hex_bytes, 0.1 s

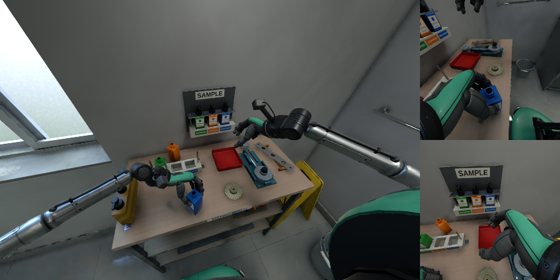R 110 346 414, -57 82 9, 15 0 99, 61, tips 15 8 124, 24 85 125, 6 85 125, -10 41 66, -22 39 60. L -51 509 259, 37 86 -34, -68 1 -73, 41, tips 16 -18 124, 21 -74 125, 4 -74 125, -13 -74 121, -28 -72 109. Base. Camera 600, 1 65 76, 100 -1 0

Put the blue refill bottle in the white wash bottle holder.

8008008008008008005C1800800800800800800800800800800800800800800800800800800800800800BBC800800800800800800800800800800800800800800800800800800
